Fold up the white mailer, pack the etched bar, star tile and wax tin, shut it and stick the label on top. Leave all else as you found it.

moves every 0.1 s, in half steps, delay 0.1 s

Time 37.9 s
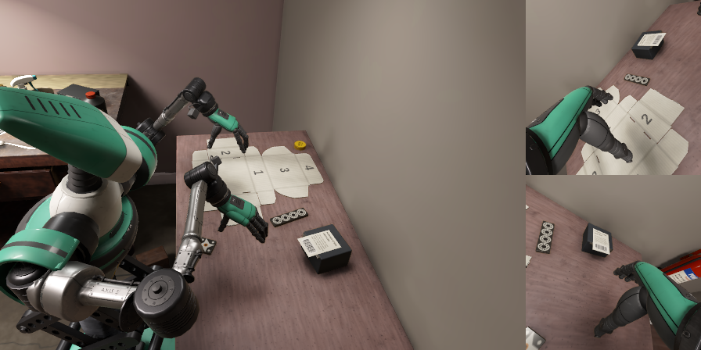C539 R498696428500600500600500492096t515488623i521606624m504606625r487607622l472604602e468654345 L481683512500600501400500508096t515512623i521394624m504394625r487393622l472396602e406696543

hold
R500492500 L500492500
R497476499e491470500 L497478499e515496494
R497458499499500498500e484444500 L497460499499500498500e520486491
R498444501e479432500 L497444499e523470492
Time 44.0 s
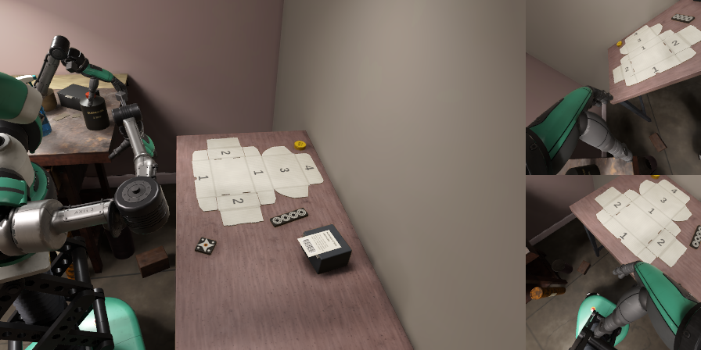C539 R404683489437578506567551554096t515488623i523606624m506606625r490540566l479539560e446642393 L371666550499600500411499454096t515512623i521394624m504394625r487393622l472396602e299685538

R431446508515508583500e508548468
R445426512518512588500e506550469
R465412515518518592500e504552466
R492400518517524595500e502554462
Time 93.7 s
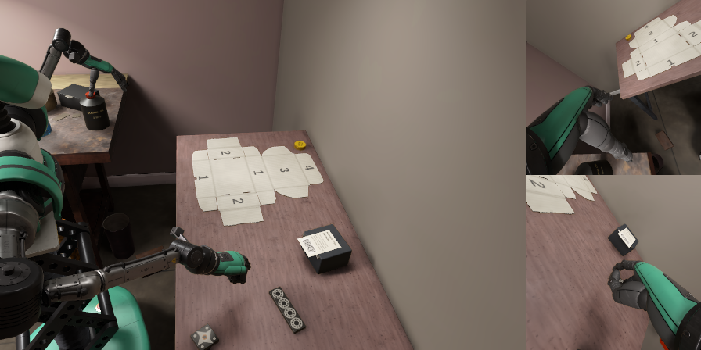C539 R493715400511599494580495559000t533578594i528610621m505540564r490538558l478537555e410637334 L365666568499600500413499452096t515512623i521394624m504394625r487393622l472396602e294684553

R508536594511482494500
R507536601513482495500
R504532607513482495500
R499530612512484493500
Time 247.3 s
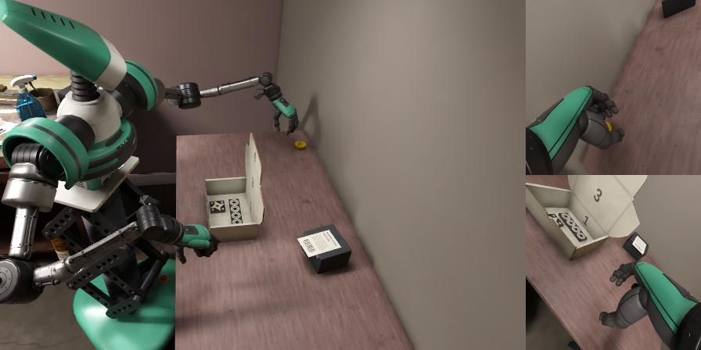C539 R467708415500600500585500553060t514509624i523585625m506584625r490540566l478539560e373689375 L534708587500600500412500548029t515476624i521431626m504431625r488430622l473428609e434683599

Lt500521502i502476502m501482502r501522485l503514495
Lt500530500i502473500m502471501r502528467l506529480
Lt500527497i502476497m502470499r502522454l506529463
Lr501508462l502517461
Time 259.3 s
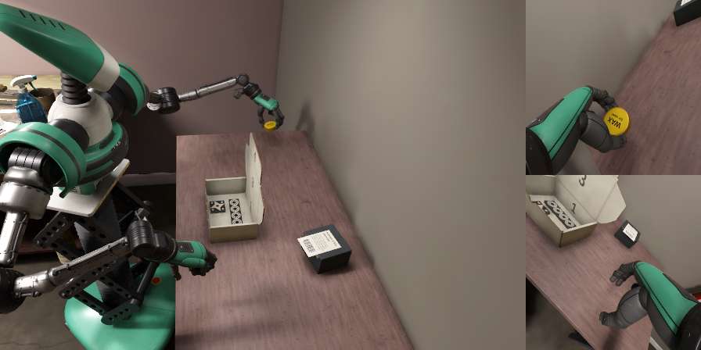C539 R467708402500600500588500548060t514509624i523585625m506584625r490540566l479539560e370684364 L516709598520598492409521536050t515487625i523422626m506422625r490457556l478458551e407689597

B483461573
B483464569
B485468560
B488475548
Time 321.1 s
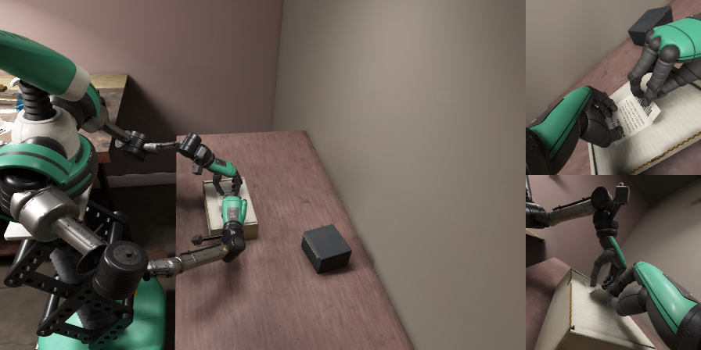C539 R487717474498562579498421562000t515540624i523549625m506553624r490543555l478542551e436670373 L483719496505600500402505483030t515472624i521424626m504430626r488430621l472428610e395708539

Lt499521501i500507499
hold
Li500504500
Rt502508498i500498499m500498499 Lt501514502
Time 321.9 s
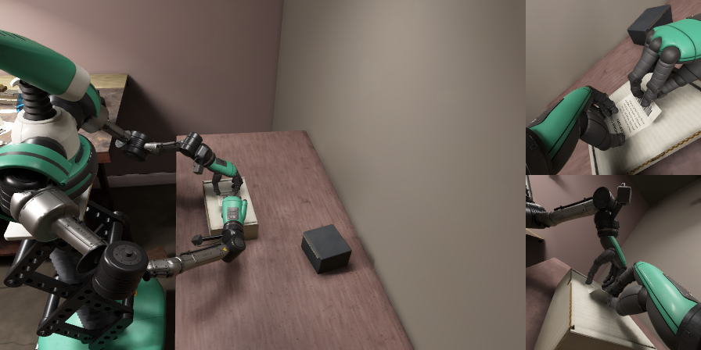C539 R487717474498562579498421562000t514539624i524549625m506553624r490543555l478542551e436670373 L483719496503600500401503483039t513484625i521431626m504428626r488430621l472428610e396707539

Rt501498500i501506502m500503500 Lt503503500
Rt501494500i500509501m500506501r500499502l500499501 Lt504502500m500501500
Rt501492500i500509500m500504501r500498504l500498504 Lt504500500
Rt502492500i500509500m500503501r500498507l501497504 Lt504498500m499502500
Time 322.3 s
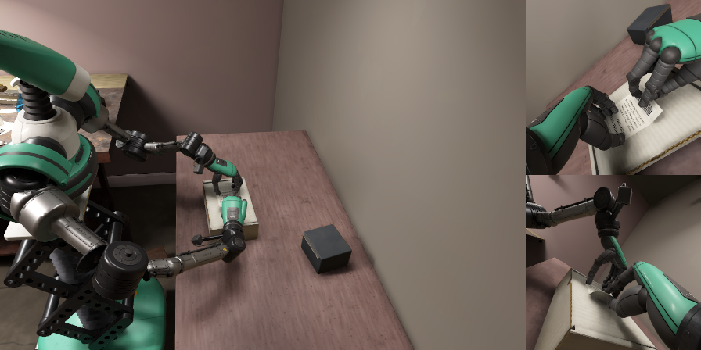C539 R487717474498562579498421562005t514536624i524554627m506557624r490543556l478542551e436670373 L482719496503600500401503483039t513484625i521431626m505428626r488430621l472428610e396707539

Rl501499505 Lt504497501
Rt503497500i500502499m500501500 Lt505495500m499503499
Rr500500502l500500502 Lt505494500
Rr500500502l500500502 Lt505494500m500502500
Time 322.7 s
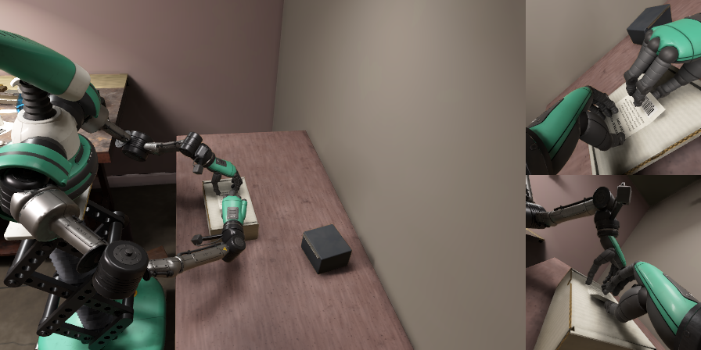C539 R487717474498562579498421562017t514530624i524562626m506560625r490541563l479539556e437670373 L482719496503600500401503484037t514482625i521431626m504430626r488430621l472428610e395707539

Rt504499501r500500502 Lt505493500
Rr500500502l500500502 Lt505492500m500500501
R503502496 Lt506491500m500499500
R502502495t503500501 Lt506490500
R505502484498498501500 Lt506489499i500501499
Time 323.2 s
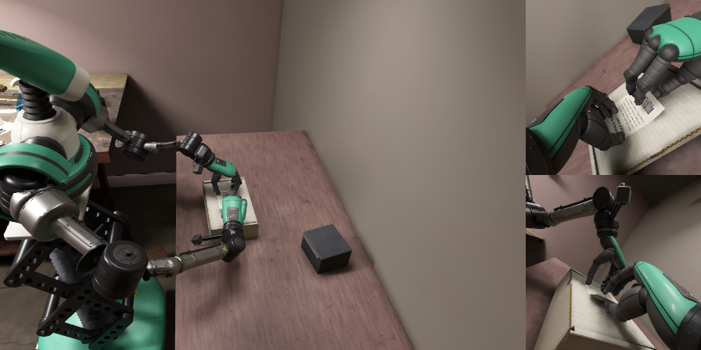C539 R487717474498562579498421562016t514529624i523561626m506560625r490541566l478539559e436670373 L482719496503600500401503484035t514481625i521430626m504431625r488430621l472428610e395707539

R510504472t504500500 Lt506488499
R515504460496496502500t504500500l501500500 Lt506487499
R516500450496496500500t503496500i500503500m500504500 L504532500i500499500
R515492448t500490500i500508500m500509501 L504526500t505488498
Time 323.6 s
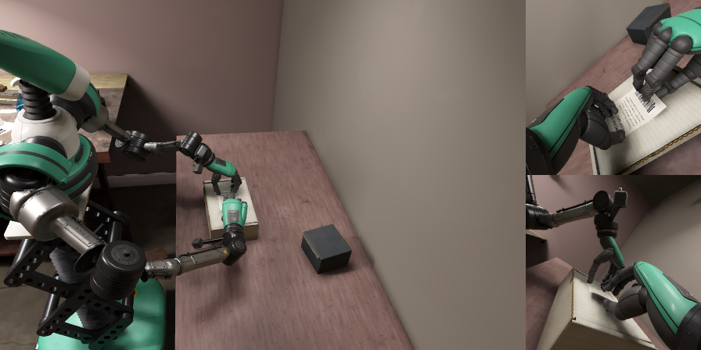C539 R487717469497563578497422562015t518531625i523561626m506560625r490541566l478539559e436670372 L482719496502600500401502484032t515478625i521432625m504430625r488430621l472428610e395707539

R512482443498498501500t498486500i500513500m500514501 L507518501
R507462433t497484500i500516500m500516500 L510508493t506489498
R500444420498502501500t498483500i500517500m500517500 L510498481t504490498
R493440411498510501500t499483500i500518500m500517500 L510496463i500500501e519488490
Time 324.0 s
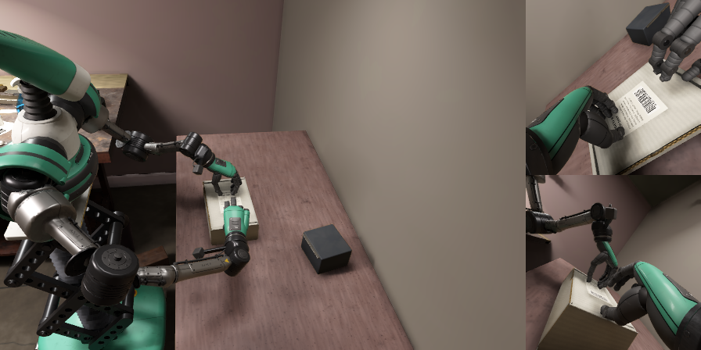C539 R488713457496564577496423564043t517517625i523574626m506575626r490541566l479539559e433666366 L482719496502600500401502483025t518471624i521431625m504432625r488430621l472428610e396708539

R486444407498520501500t499483500i500518500m500517500 L507498455t497505501m501499501e527480495
R484450407500530500500t500483498i500514500m500517499 L505510463t496509501e520484498
R484456407500538500500t500487498i500513498m500515499 L504520478t496508502e508492502
R485460410500540500500i500508498 L501526490t498506501
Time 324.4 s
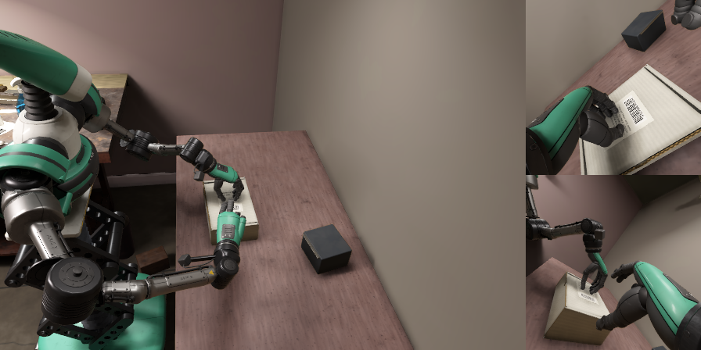C539 R487701439506564576505424564087t515495625i524597626m506597626r490541566l479539559e419658351 L484719488504600501402504483024t517470623i521431626m504431625r488430621l472428610e400705537

R488466415500536500500 L500532496t499505501m499499500
R494474435501528502500 Lt501507502
R499484455501518502500i500501500 L500532500t501508502i501499500
R503494480 Lt502509502
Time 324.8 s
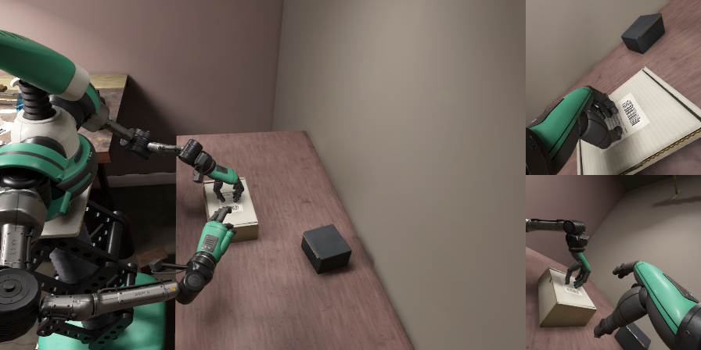C539 R484693422525564572521423561096t515488623i524605624m506606625r490541566l479539559e400654340 L484719487505600501402505483025t513471623i520431626m504431625r488430621l472428610e401704537

R506500494500502500500 Lt502510502
Lt503511503
R504502500 Lt503511503i500499500
L500530500t503512503m501499501
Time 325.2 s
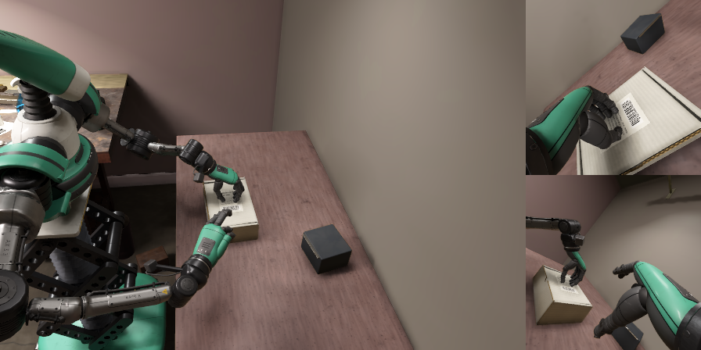C539 R484692419528564571523423560096t515487623i524606624m506606625r490541566l479539559e397653339 L485719487505600500402505483025t513471623i521431625m503431625r488430621l472428610e401704537

L500524500t504513503
L498512501t504514503e501496511
L498498496t505514502e507490508
R503500501 L502490483e512490493
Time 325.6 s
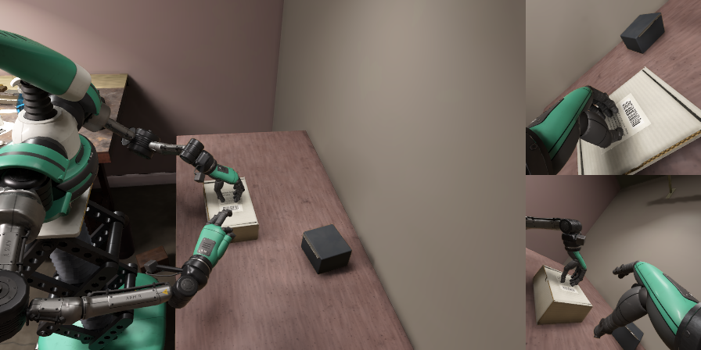C539 R484692419528564571523423560096t515487623i524606624m506606625r490541566l479539559e397653339 L485719487503600501402503483030t515475625i521430625m504430626r488430621l472428610e402703538

L505484468
L508488459t499496499
L508502459t497492499
L506518474t497492499
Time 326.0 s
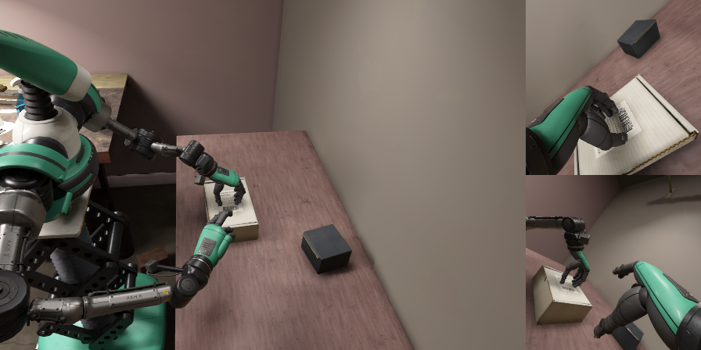C539 R484692419528564571523423560096t515487623i524606624m506606625r490541566l479539559e397653339 L486717481503600501402504483037t517483625i521430625m504430626r488430621l472428610e405701534

L504526486t498495499
L502528495
L499530498t501497500
L501532502t502497500
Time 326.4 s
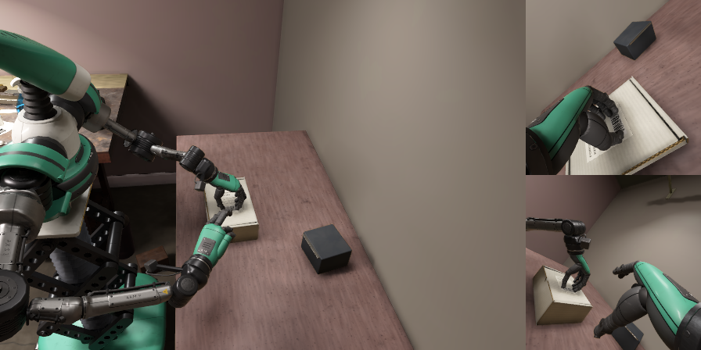C539 R484692419528564571523423560096t515487623i524606624m506606625r490541566l479539559e397653339 L487719478504600501402504483032t513478624i521430625m504430626r488430621l472428610e405701531

L501534502t503497500m499501499
hold
Lt504497501
Lm500501500
Lt505498501i500501500
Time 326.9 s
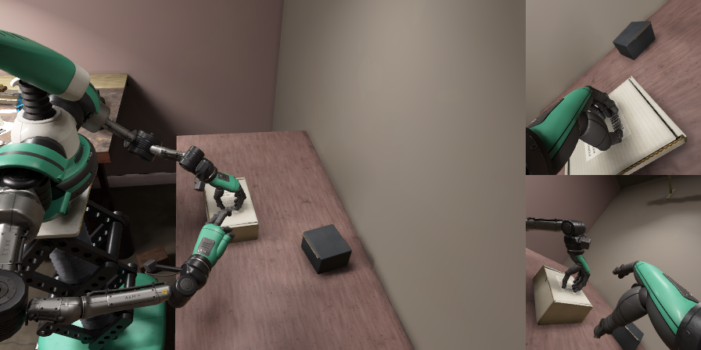C539 R484692419528564571523423560096t515487623i524606624m506606625r490541566l479539559e397653339 L486719477504600500401504483030t513476624i521430625m503431625r488430621l472428610e405702531

Lt506498501
hold
Lm500499500
Lt507498501
hold
Lt508499501
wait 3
Lt508499501
R508504498
R512506498 Lt509499501
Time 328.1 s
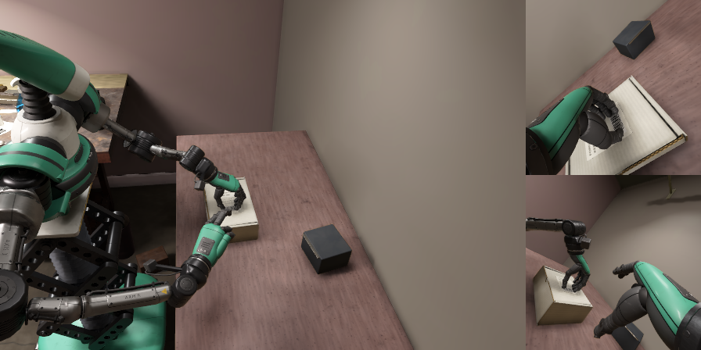C539 R483692419528564571523423560096t515487623i524606624m506606625r490541566l479539559e397653339 L486719478503600500401503484030t514475624i521431625m504430625r488430621l472428610e405702531

hold
R508506498
Lt509499501
hold
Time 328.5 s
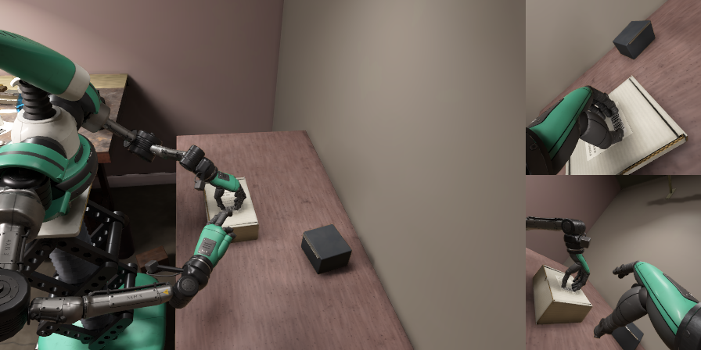C539 R484693419528564571523423560096t515487623i524606624m506606625r490541566l479539559e398653339 L486719478503600500401503484030t514475624i521431625m504430625r488430621l472428609e405702531

hold
L504528500t510499501
L504518500t510500501i500499500r500499500
L501502506501500497500t510506501i500493500m500494500r500494500l500494500
L494484515501502497500t509514500i500488500m500488500r500488500l500490500
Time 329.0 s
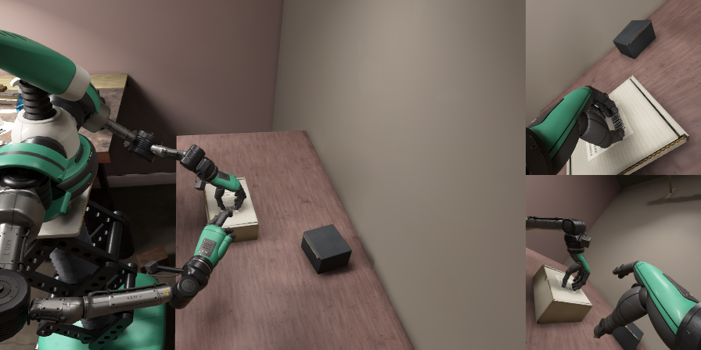C539 R484693419528564571523423560096t515487623i524606624m506606625r490541566l479539559e398653339 L486719478502600500401503484030t517476625i521430625m504430625r488429621l472428610e405701531

L483468536501506493500t505522499i500484500m500484500r500486500l500484500e491492550
L473458563500512491500t496520499i500483500m500483500r500483500l500485498e478490578
L463460584500516491500t492517499i500483500m500483500r500483500l500487496
L459464593500516491500t492515499i500484500m500483500r500485500l501491496
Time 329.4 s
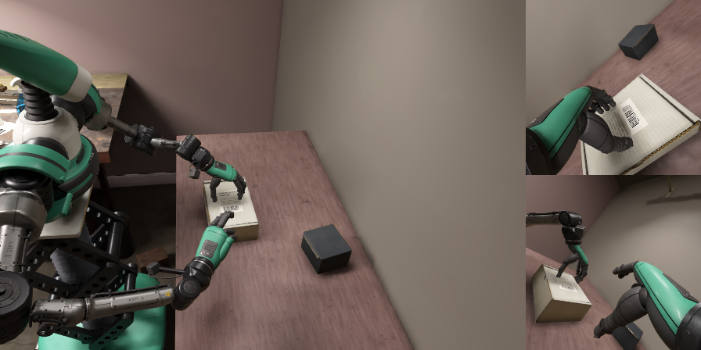C539 R485693418528564571523423560096t515487623i524606624m506606625r490541566l479539559e398653339 L483713487507600500401507489072t522498625i521410626m504411625r487411622l473410609e403701540

R501500502 L458468595500518491500t495512498m500486500r500488500l499487494
L458470595500518491500i500493499
L459468597500518491500r500494500l499492496
L459468597500518491500t500501500
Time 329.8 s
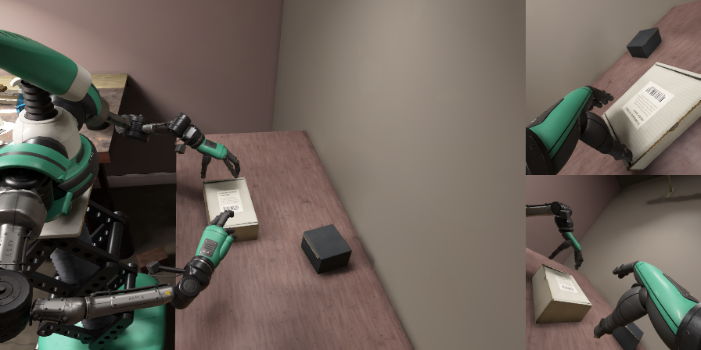C539 R485693419528564571523423560096t515487623i524606624m506606625r490541566l479539559e398653339 L475706506514599499401514502096t515512623i521396625m503394625r487396622l473399604e390700558

L458468598500518491500e410460585
L458470598500518491500i500498499e402448580
L460470594500516491500
L461472592500516491500
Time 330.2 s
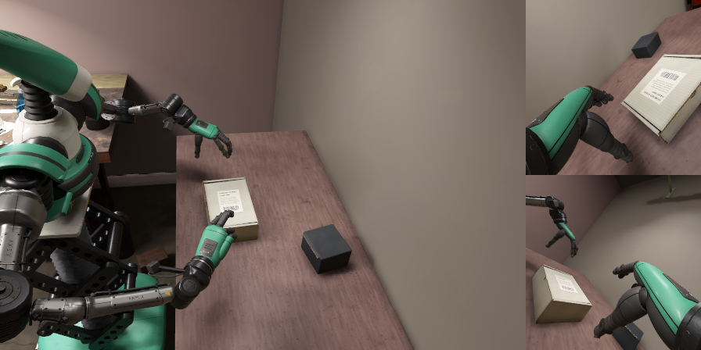C539 R485693419528564571523423560096t515487623i524606624m506606625r490541566l479539559e398653339 L466699526521598496403521515096t515512623i521397625m503394625r487393622l472396602e372692575

L468476574499514494500
L477482554499510494500
L488490532
L496496514500502500500
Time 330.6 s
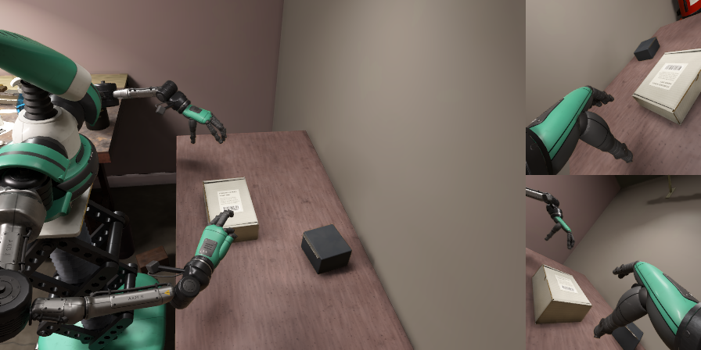C539 R485693419528564571523423560096t515487623i524606624m506606625r490541566l479539559e398653339 L460694540526596494406526523096t515512623i521398625m503394625r487393622l472396602e355680585

hold
hold
hold
hold
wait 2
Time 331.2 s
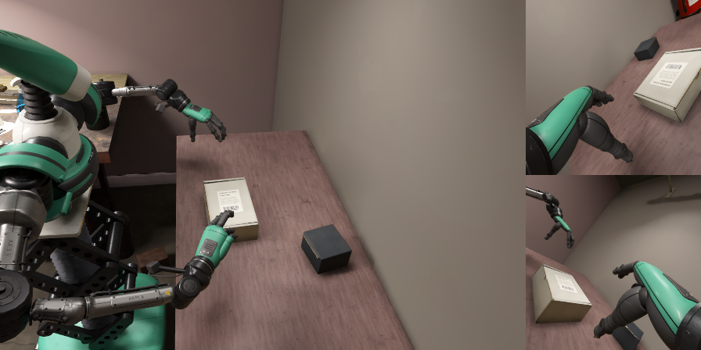C539 R485693419528564571523423560096t515487623i524606624m506606625r490541566l479539559e398653339 L460694540525597494406526524096t515512623i521398625m503394625r487393622l472396602e353678586

hold
hold
L498500501
hold
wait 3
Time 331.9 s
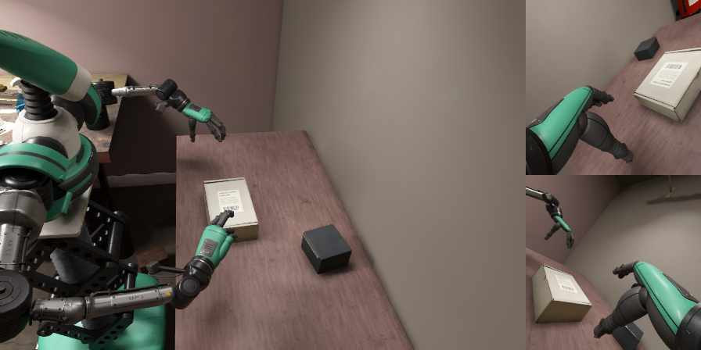C539 R485693419528564571523423560096t515487623i524606624m506606625r490541566l479539559e398653339 L460694540525597494406526524096t515512623i521398625m503394625r487393622l472396602e353678586

hold
hold
L500500500
hold
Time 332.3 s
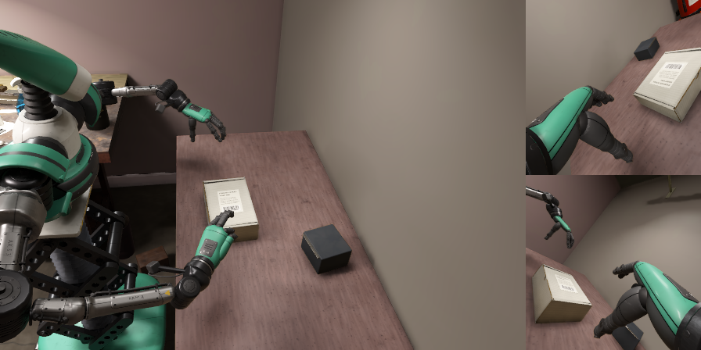C539 R485693419528564571523423560096t515487623i524606624m506606625r490541566l479539559e398653339 L460694540525597494406526524096t515512623i521398625m503394625r487393622l472396602e353678586

done
